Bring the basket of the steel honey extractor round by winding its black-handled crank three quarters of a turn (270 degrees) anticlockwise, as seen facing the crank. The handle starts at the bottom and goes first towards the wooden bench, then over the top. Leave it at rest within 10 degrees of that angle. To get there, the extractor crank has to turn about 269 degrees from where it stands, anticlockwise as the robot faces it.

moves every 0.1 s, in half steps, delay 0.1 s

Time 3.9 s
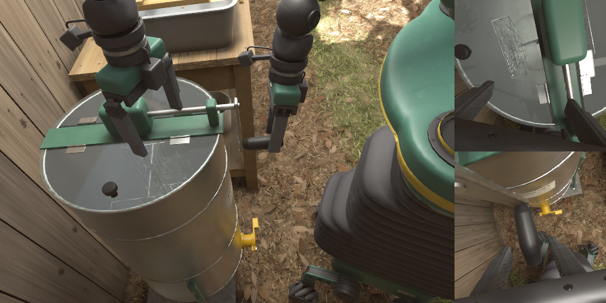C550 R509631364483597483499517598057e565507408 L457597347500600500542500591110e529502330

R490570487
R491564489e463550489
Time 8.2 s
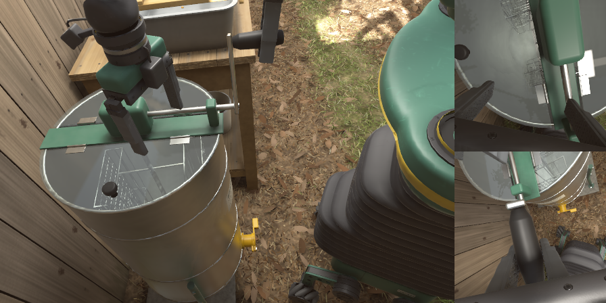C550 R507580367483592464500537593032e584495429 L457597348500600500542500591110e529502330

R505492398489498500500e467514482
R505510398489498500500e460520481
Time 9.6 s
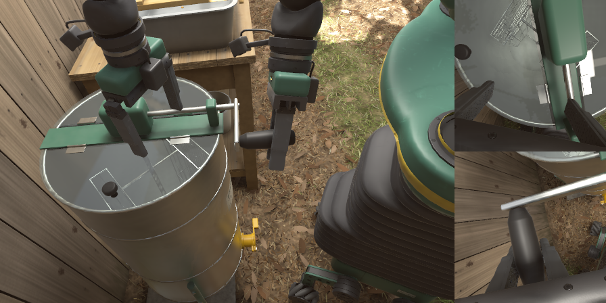C550 R507605329483587453499548588032e564508413 L457597347500600500542500591110e529502330

R504506501494500500500
hold
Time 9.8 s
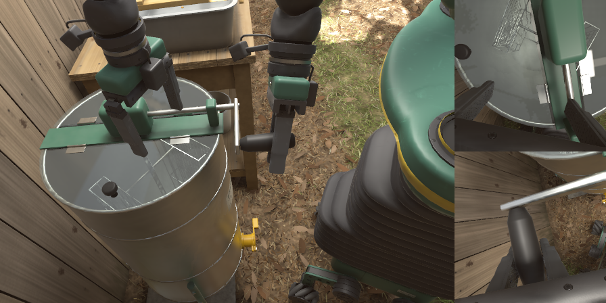C550 R507607329483586452499549587032e563509413 L457597347500600500542500591110e529502330

hold
R504498501497500500510
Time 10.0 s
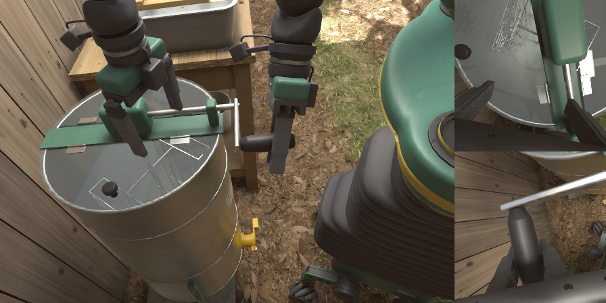C550 R507607328483586452499549587031e563509414 L457597347500600500542500591110e529502330

R504496499497500500505
R507496499
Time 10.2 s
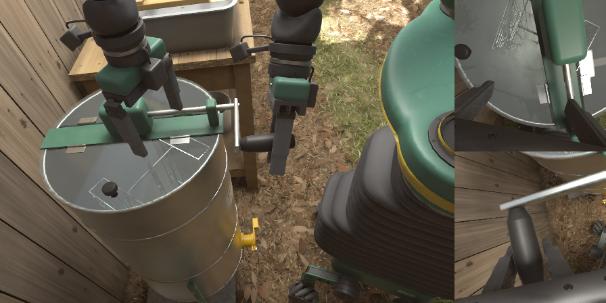C550 R507607328483586452499549587039e563509414 L457597347500600500542500591110e529502330

R513496498
R517496500
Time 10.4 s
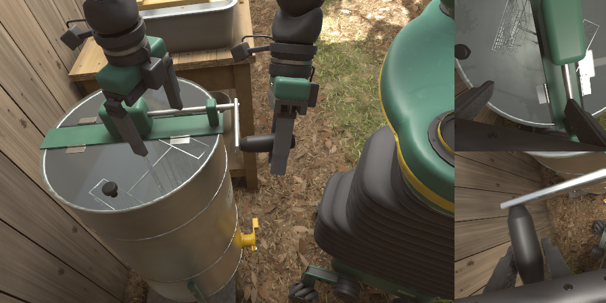C550 R508607328483586451499549587036e563509414 L457597348500600500542500591110e529502330

R517496500
R516496501
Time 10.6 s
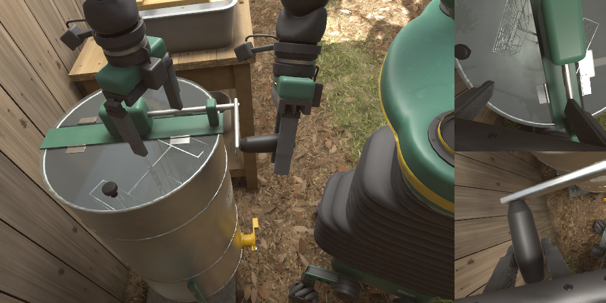C550 R510607328483585451499550587036e564508414 L457597347500600500542500591110e529502330

R514496500
R516496501
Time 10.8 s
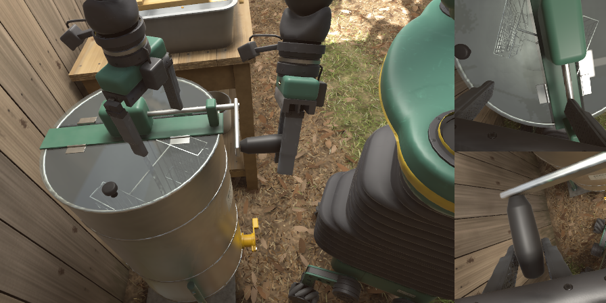C550 R511607328483585451499550587036e564507414 L457597347500600500542500591110e529502330

R517496500
R517496500
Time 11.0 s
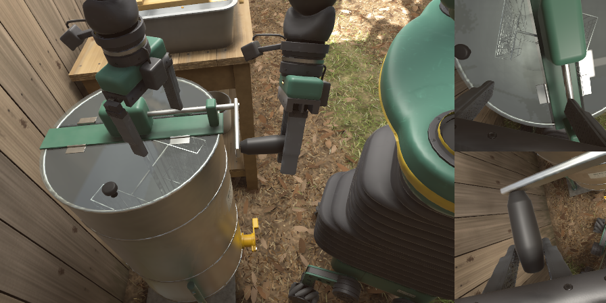C550 R512607328483585451499550587036e565507414 L457597347500600500542500591110e529502330

R517496500500500500507
hold
